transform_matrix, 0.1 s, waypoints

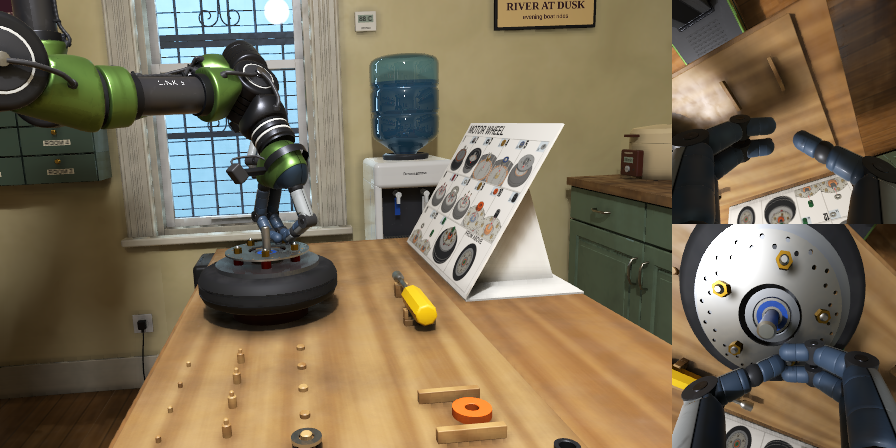R 472 20 105, 0 1 -100, -62 78 1, 0, tips 0 -7 128, 12 5 129, -12 4 128. L 444 359 169, 0 0 -100, 49 87 0, 16, tips 0 17 129, 12 -16 131, -12 -16 131. Base. Camera 486 -800 284, 7 98 -18, 100 -8 -4
right matrix: -0.781 -0.624 -0.001 0.472 -0.624 0.781 0.012 0.020 -0.006 0.010 -1.000 0.105; gripper: 0.000; thumb: 0.000 -0.007 0.128; index: 0.012 0.005 0.129; middle: -0.012 0.004 0.128
left matrix: -0.869 0.495 -0.001 0.444 0.495 0.869 -0.002 0.359 0.000 -0.002 -1.000 0.169; gripper: 0.016; thumb: 0.000 0.017 0.129; index: 0.012 -0.016 0.131; middle: -0.012 -0.016 0.131
base: 0.000 0.000 0.000

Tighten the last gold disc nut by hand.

right matrix: -1.000 -0.013 -0.004 0.468 -0.013 1.000 -0.004 0.020 0.004 -0.004 -1.000 0.104; thumb: 0.000 -0.002 0.125; index: 0.012 0.003 0.128; middle: -0.012 0.003 0.128
left matrix: -0.868 0.497 -0.004 0.444 0.497 0.868 0.000 0.360 0.004 -0.002 -1.000 0.169; middle: -0.012 -0.015 0.131
